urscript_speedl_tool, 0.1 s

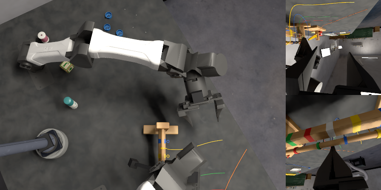R 91 881 -53, 39 92 -7, 11 3 99, 0. L 182 840 105, 26 40 -88, 95 -25 16, 75. Camera 985, 0 98 21, 100 0 0

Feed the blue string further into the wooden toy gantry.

speedl(in_tool([0.000, 0.000, 0.000, 0.00, 0.00, 0.00]), a=5) # right
rq_move(255) # right
speedl(in_tool([0.000, 0.000, 0.000, 0.00, 0.00, 0.00]), a=5) # left
rq_move(0) # left
